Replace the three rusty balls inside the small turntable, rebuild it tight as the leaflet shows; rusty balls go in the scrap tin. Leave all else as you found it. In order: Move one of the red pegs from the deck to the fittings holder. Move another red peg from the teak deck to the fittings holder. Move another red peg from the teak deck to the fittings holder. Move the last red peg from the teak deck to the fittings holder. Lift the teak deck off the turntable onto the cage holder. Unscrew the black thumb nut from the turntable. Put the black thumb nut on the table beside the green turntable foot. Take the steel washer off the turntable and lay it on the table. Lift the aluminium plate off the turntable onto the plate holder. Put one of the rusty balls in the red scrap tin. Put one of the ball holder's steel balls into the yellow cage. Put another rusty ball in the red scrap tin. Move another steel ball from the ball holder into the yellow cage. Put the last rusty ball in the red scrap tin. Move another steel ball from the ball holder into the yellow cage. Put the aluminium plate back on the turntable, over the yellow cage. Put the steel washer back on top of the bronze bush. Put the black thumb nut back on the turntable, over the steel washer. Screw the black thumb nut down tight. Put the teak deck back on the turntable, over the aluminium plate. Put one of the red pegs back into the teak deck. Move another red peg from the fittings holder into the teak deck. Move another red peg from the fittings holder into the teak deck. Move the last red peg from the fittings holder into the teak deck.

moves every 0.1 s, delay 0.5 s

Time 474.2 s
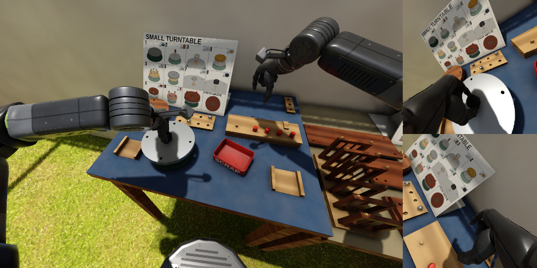C549 R550576364500600500479500598047t515504625i515589625m507544574r490540566l478539559e606539280 L468591324501600499517499401013t515472624i515433625m507455563r490457556l478458551e391549289 E506540

Lt506469488i506531487
L501499500500502500500t503484496i503515496e499494499
L501499500500504500500t500501500i500500501e497490498
L501499500500511500500i500499500e490487493
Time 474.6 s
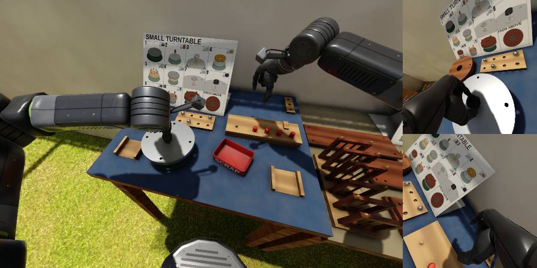C549 R550576364500600500479500598047t515504625i515589625m507544574r490540566l478539559e606539280 L468591325500600500540500408013t515473624i515434625m507455563r490457556l478458551e400546295 E506540

L501499499500521500500t500501500i500499500
L500499499500538499500t500501499i500499499
L499500499500552499500t500502500i500498500
L498499499500558499500t500506500i500494500m500501505r500501502l500501501
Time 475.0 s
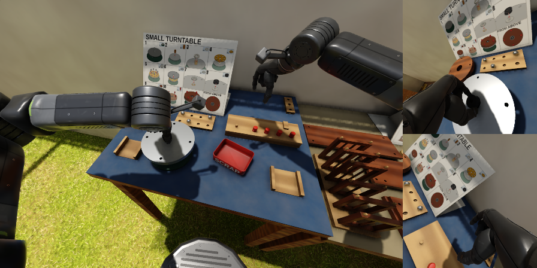C549 R550576364500600500479500598047t515504625i515589625m507544574r490540566l478539559e606539280 L468591325499600500539500408014t515474624i515433625m507455563r490457556l478458551e400546295 E506540

L499498499501559499500t500505500m500502507r500502506l501502505
L500498500501555499500t500503500i500498500m500501508r500501504l500501504
L501498500501552499500m500500506r501503504l500501503
L501498500500550499500m500499504r501502504l501502503
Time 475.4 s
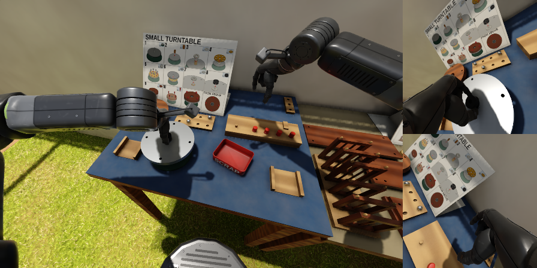C549 R550576364500600500479500598047t515504625i515589625m507544574r490540566l478539559e606539280 L469591325500600499506499400018t515476624i515431625m507455563r490457556l478458551e393543290 E506540

L501498500500550499500l501501503
L501499500500549499500t500499500m500500502r500500502
L501499500500553499500r499500502l500500501e518519520
L501499500500558500500r499499501l500500501
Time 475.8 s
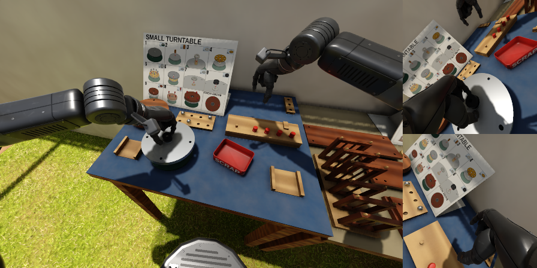C549 R550576364500600500479500598047t515504625i515589625m507544574r490540566l478539559e606539280 L469591325499600500437499422025t515481624i515426625m507457570r490459560l478460555e381547278 E506540

L501499499500562500500r500499501l500500501
L502499499500565500500r500499501
L502499499500553500500
L501498499500530500500
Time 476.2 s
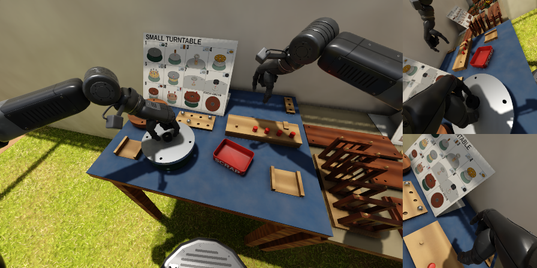C549 R550576364500600500479500598047t515504625i515589625m507544574r490540566l478539559e606539280 L469591325499600500403499476024t515481624i515426625m507457574r491461564l479461558e381549278 E506540

hold
hold
hold
L500500499t500498500i500503500
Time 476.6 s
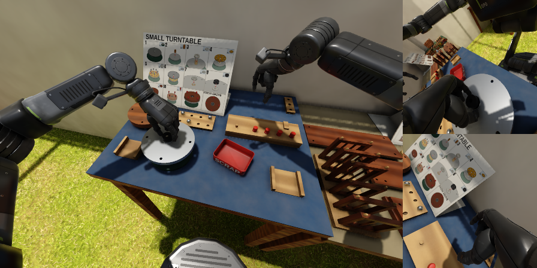C549 R550576364500600500479500598047t515504625i515589625m507544574r490540566l478539559e606539280 L469591325500600500415500553024t515480624i515426625m507457574r490460566l478461559e392555289 E506540

Lt500496500i500505500
Li500505500
Lt500496500i500506500
Lt500497500i500506500
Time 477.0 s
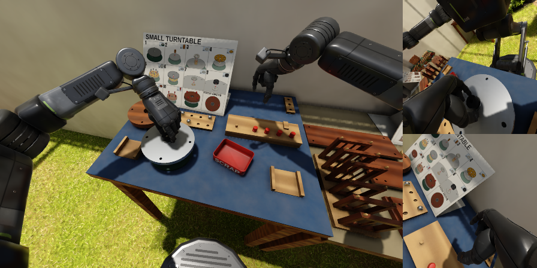C549 R550576364500600500479500598047t515504625i515589625m507544574r490540566l478539559e606539280 L469591325501600500424500565024t515480624i515426625m507457574r490460566l478461559e397556293 E506540

Lt500497501i500501500
Lt500498500i501505499
Lt501491498i502512497m500500498r500500498l501499499
Lt502484495i503519494m500500497r500500497l501500497
